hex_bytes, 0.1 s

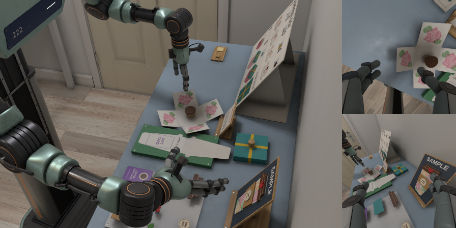R 16 803 634, 55 44 71, 74 13 -66, 126, tips 0 -75 146, 12 74 147, -12 74 147. L -18 942 1155, 1 100 -2, 21 -3 -98, 79, tips 0 49 146, 12 -48 147, -12 -48 147. Base. Camera 1795, -4 69 72, 100 6 0

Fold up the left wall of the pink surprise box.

80080080080080080000080080080080080080080080080080288181581A7F38556A08007BC80080082B800800838800800800800
